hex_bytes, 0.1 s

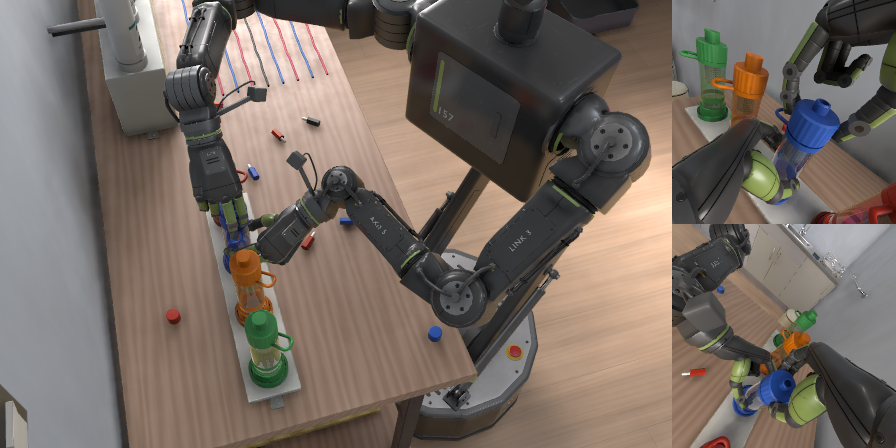R -176 944 710, 0 100 1, 34 1 -94, 41, tips 14 18 124, 24 75 125, 6 74 125, -10 40 61, -21 39 55. L -175 1041 709, -79 56 24, 29 0 96, 41, tips 14 -17 124, 24 -73 125, 6 -74 125, -10 -43 56, -22 -42 51. Base. Camera 1120, 0 81 58, 100 0 0

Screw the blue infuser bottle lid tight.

7FF80C8027F47FFA0AB8F8008008008008008008008008008008008007F88017EF800800800800800800B83800800800800800800800800800800800800800800800800800800
